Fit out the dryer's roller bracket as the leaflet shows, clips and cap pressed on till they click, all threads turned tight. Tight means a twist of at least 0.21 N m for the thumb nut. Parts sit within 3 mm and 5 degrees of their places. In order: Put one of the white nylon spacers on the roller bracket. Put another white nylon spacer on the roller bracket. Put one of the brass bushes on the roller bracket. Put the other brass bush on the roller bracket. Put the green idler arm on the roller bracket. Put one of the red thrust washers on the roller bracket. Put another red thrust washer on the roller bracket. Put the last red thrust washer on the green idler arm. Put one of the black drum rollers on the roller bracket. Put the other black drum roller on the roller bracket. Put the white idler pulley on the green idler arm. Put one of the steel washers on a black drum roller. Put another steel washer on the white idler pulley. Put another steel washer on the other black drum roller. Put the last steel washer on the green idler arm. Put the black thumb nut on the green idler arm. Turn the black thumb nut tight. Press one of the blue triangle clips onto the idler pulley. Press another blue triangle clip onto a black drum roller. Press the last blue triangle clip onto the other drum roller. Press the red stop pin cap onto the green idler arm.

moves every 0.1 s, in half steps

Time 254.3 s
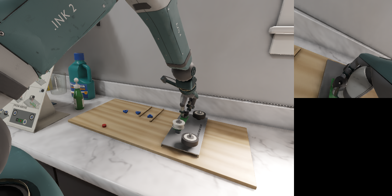C520 R545569411490599508575502566014t515526624i515565625m506545563e488463330

R504502492535562528500
R503504490538558526500
R501504489537550522500
R501504492531536517500
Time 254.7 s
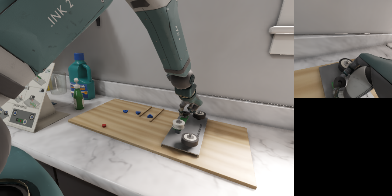C520 R546569411481587545596508526014t514526624i515566625m506545563e488461328

R499502496523524510500
hold
hold
R500500500
hold
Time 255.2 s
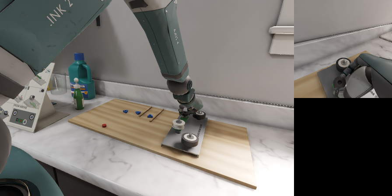C520 R546569411483582555598510517014t514526624i515565625m506545563e488461328

Rt503510498i501492498
R500500500501502502500t501504499i500497499
Rt500499500i500501500
R500500500500500500500t500497500i500503500
Rt500496500i500505500
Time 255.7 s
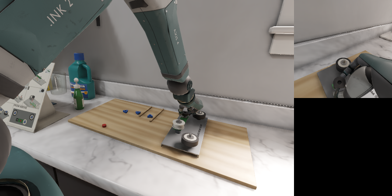C520 R546569411483581556598510516016t514524624i515567625m506545563e488461328

Rt501493500i500509500m500499505
Rt501495500i500507500m500498507
Rm500498507
Rm500500506
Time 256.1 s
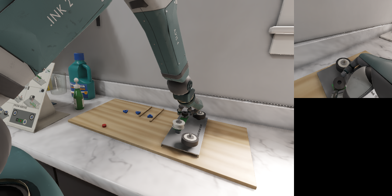C520 R546569411483581555598510516026t515518624i515575625m506543569e488461328

Rm500501504
Rt501500500m500501503
R500498500493492498500
R500498503484484492500
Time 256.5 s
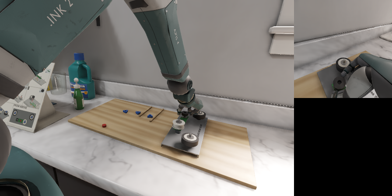C520 R546569411482583553598509518027t515518624i515576625m506543574e488461327

R499498506475470487500
R501496507467456480500
R499496508463446473500
R496498508464440467500
